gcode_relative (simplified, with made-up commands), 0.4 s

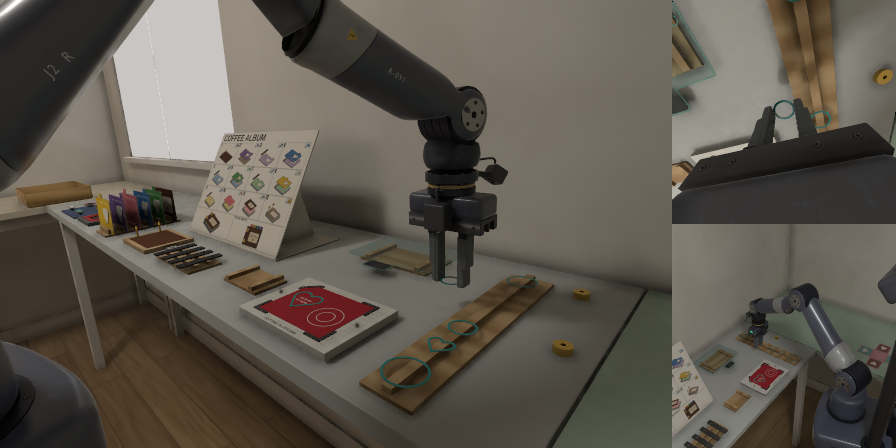R 559 -294 56, 0 -1 -100, -27 -96 0, 29. Base. Camera 18 -438 284, 82 51 -25, 51 -86 -6

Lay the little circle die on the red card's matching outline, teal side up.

G91 G1 X-59.5 Y73.9 Z-0.7 A-0.1 B-0.1 C0.0 S26.7
